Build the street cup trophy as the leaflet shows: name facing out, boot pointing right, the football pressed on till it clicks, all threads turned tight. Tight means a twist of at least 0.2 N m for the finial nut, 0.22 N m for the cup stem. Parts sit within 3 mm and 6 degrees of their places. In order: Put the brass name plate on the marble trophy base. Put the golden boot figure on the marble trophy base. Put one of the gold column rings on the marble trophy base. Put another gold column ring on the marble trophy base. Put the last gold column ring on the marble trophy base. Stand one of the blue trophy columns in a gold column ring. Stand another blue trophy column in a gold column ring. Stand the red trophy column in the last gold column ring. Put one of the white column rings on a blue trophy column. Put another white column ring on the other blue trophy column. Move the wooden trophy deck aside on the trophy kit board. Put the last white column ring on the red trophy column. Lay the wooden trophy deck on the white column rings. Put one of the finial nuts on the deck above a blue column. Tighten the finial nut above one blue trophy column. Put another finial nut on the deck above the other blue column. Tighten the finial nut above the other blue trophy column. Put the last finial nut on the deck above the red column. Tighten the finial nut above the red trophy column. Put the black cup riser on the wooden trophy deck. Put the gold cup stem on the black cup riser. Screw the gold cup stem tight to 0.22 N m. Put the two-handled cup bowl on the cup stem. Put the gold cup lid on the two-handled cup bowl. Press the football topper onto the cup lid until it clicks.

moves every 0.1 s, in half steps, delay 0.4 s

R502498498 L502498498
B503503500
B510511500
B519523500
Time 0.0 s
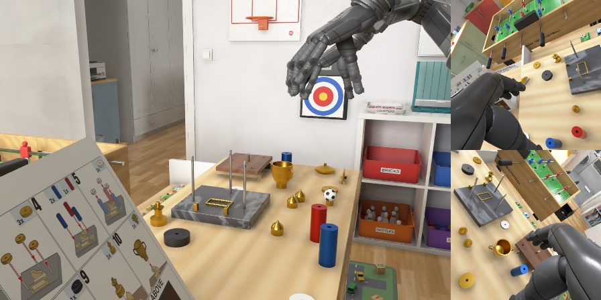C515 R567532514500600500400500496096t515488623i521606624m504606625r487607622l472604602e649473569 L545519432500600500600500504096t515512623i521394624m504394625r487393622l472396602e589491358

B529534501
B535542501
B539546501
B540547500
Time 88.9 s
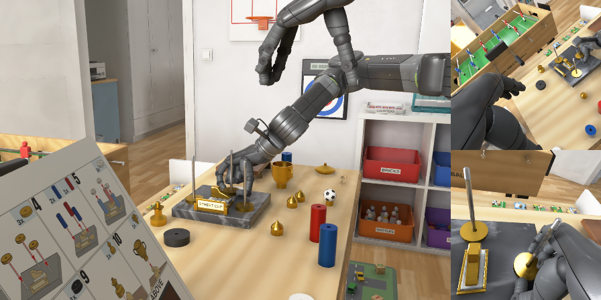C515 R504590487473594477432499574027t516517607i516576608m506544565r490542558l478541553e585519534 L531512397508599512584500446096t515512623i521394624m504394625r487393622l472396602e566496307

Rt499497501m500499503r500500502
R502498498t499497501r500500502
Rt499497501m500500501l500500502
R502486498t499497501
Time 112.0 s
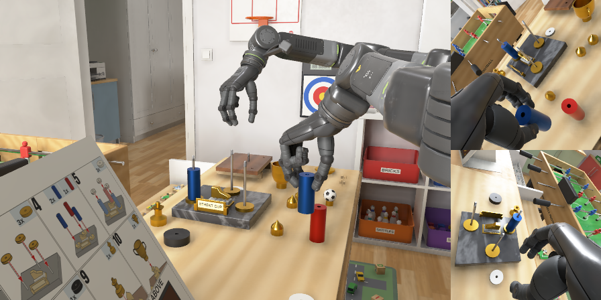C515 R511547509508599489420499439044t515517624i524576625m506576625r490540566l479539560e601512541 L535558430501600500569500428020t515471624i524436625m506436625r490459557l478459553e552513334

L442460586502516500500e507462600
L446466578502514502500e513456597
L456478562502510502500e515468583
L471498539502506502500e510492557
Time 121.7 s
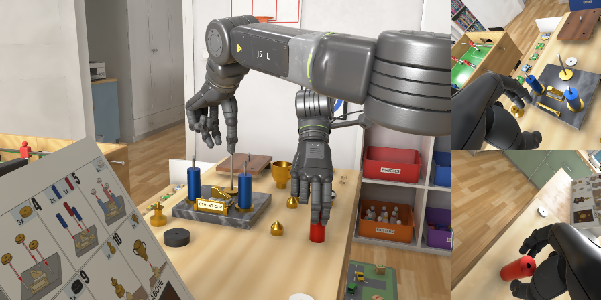C515 R546580436500600500481500402037t515520624i524573625m506573625r490540566l479539560e580518530 L499547442512599508553500415044t515483624i524423625m506424626r490460566l478461559e550509354

Rt500503500
Rt500504500i500496500m500495500
Rt500499500i500496500m501500500
Rm500501500
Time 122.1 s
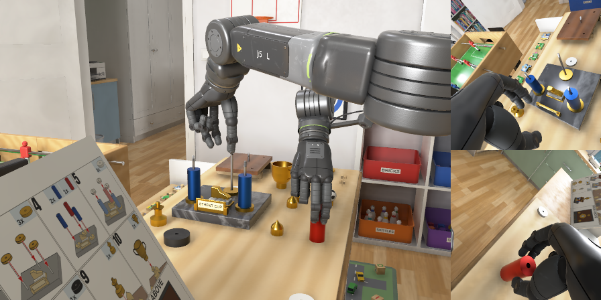C515 R546580436500600500481500402029t515524624i524568625m506567625r490540566l479539560e580518530 L499547442512599508553500415044t515483624i524423625m506424626r490460566l478461559e550509354

Ri500496501
Rt500506499i499499500m500497499
Rt501513498i499496499m500493498r500500497l500500498
Rt501515497i499496498m500493498
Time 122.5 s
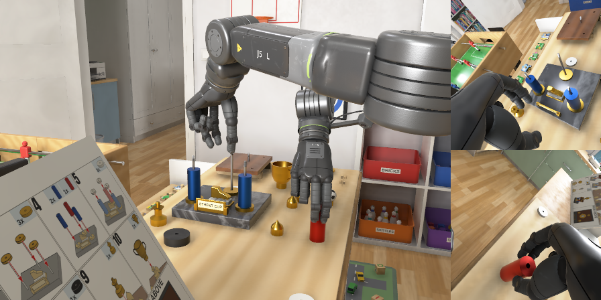C515 R546580436500600500481500402025t515524624i524564625m507565626r490540566l479539560e580518530 L499547442512599508553500415044t515483624i524423625m506424626r490460566l478461559e550509354

Rt501514497i499494498m499493498r500500497l501500497
R503494497t501516496i499492497m499491497r500500497
R500486498t502519495i499491497m499490496l501501498
R498464502r500500497l500500498
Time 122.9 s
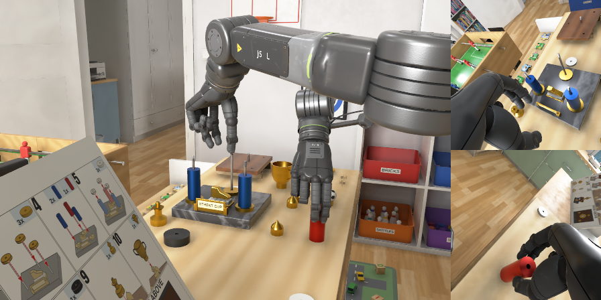C515 R546580436500600500481500402022t515527624i524563625m507564625r490540564l479539558e580518530 L499547442512599508553500415044t515483624i524423625m506424626r490460566l478461559e550509354

R494444509t502520494i498491497m500489496r500500497l500500498
R478426528t501520494i498491497l500500498e520472513
R461420549r500501497l500501498e525472516
R444422568500498500500e527478516
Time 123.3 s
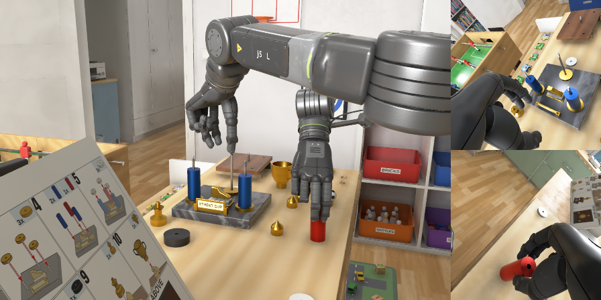C515 R546579436500600500481500402021t515527624i524562625m506563625r490540561l479540556e580517530 L499547442512599508553500415044t515483624i524423625m506424626r490460566l478461559e550509354

R438430577l500501498
R433436582500496500500t501523493i499489497m500488495r500501499
R432442585t501520494i499491497m500489495
R430446587502498500500r500501499l500501499
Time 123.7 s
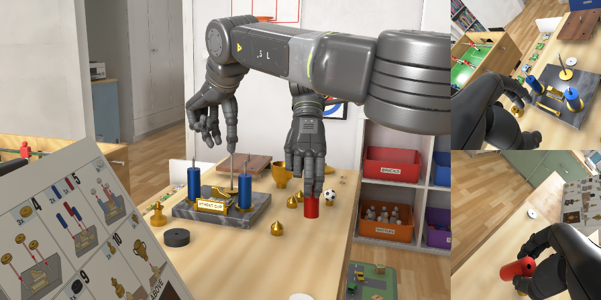C515 R539564445500600500482500402020t515527624i523562625m506563625r490541558l478541553e584512533 L499547442512599508553500415044t515483624i524423625m506424626r490460566l478461559e550510354

R430450587502498500500t501522493i498491497m499488495r499501499
R430454585502496500500t502525492i498490497m499487495e480486487
R430458587t502527490i498488496m499486494r499501499e473482482
R431462583502498500500t503528490m499485494
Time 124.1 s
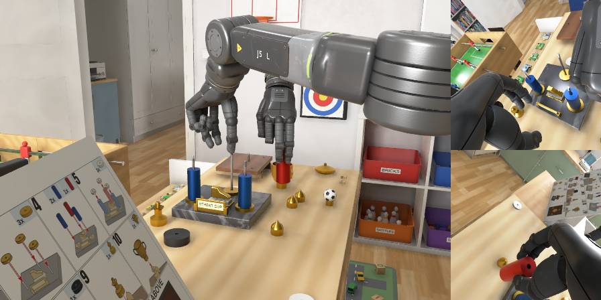C515 R526552462500600499483499401020t515527624i524562625m507563625r490542557l478541551e586511534 L499547442512599508553500415044t515483624i524423625m506424626r490460566l478461559e550509354

R438470577t502525492i498489496m499486494
R457490554502498500500t502526491i498488496r500501500
R474504533t502528490m499485493
R489508512
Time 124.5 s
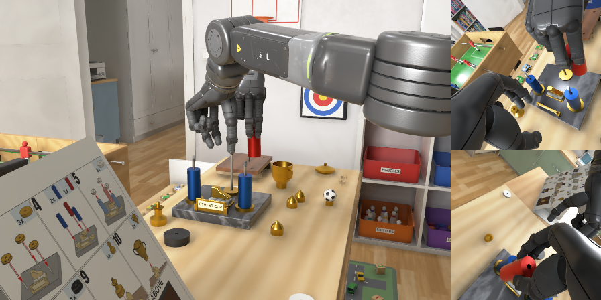C515 R513545477500600500485500401020t515528624i524562625m506564625r490542556l478542551e582508531 L499547442512599508553500415044t515483624i524423625m506424626r490460566l478461559e550509354

Rt501520494i498492497m500488495
hold
hold
hold
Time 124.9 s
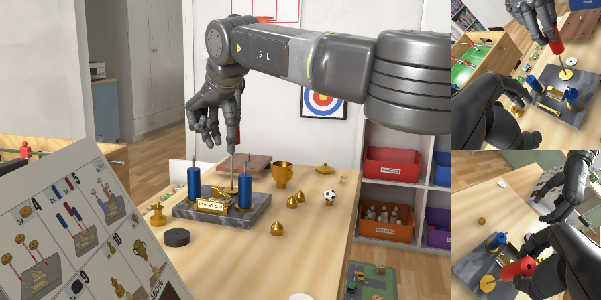C515 R505544487500600500486500401020t515528624i524562625m506563625r490543556l478542551e578508529 L499547442512599508553500415044t515483624i524423625m506424626r490460566l478461559e550509354

R504506499501500504500
R507514497500500508500
R507514497
R505508497501500504500
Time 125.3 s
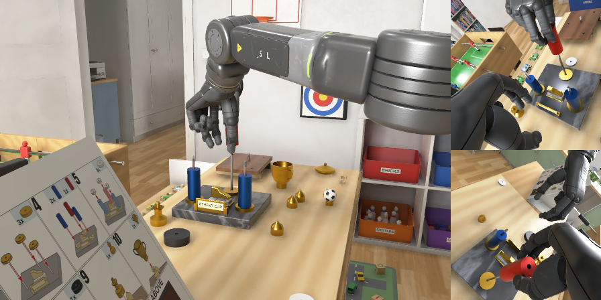C515 R505544487500600500486500401020t515527624i524562625m506563625r490543556l478542551e578508529 L499547442512599508553500415044t515483624i524423625m506424626r490460566l478461559e550509354

R502504498
R503506497
R502506498
R502506498
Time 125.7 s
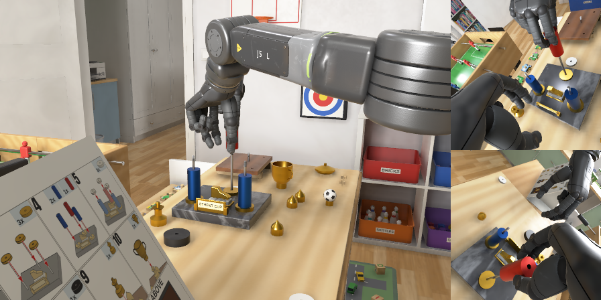C515 R505547487496600501486500401020t515527624i524562625m506563625r490543556l478542551e580510530 L499547443512599508553500415044t515483624i524423625m506424626r490460566l478461559e550509354

hold
hold
hold
hold
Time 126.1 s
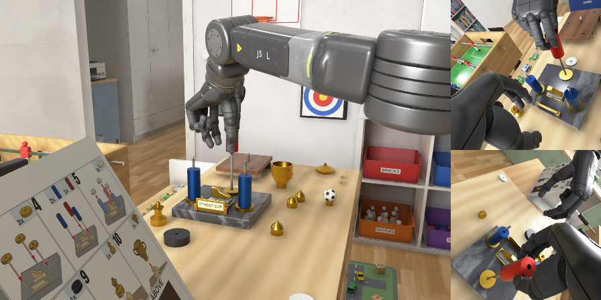C515 R505548487496600501486500401020t515527624i524562625m506563625r490543556l478542551e581510530 L499547442512599508553500415044t515483624i524423625m506424626r490460566l478461559e550509354

hold
R503496497
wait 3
R502510498
R502528498
R502554498
R502574498i499493498e500520502
R502586498e500524502
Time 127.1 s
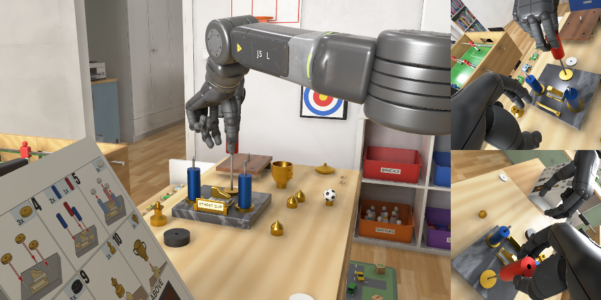C515 R505549487496600501486500401020t515527624i524562625m506563625r490543556l478542551e581511530 L499547442512599508553500415044t515483624i524423625m506424626r490460566l478461559e550509354

R502584498e496526499
R502562498e498522500
R502536498
R502516498
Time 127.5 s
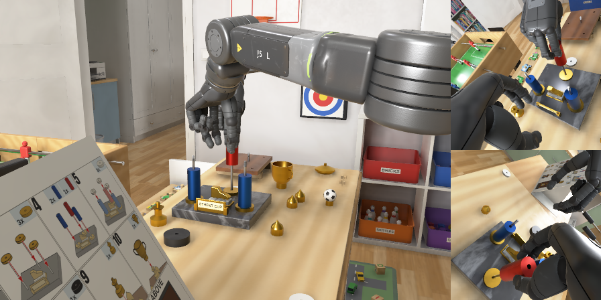C515 R505563487496600501487501401020t515527624i524562625m506563625r490543556l478542551e581514531 L499547443512599508553500415044t515483624i524423625m506424626r490460566l478461559e550509354

R501506496t502520494
hold
R502498498
hold
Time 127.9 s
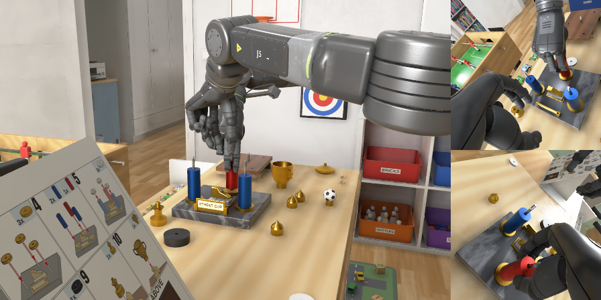C515 R505572487496600501486500401020t515527624i524562625m507563625r490543556l478542551e581518531 L499547442512599508553500415044t515483624i524423625m506424626r490460566l478461559e550510354

hold
hold
Rt501515496i499495499m499491496
Rt500505499i500498500m500497499
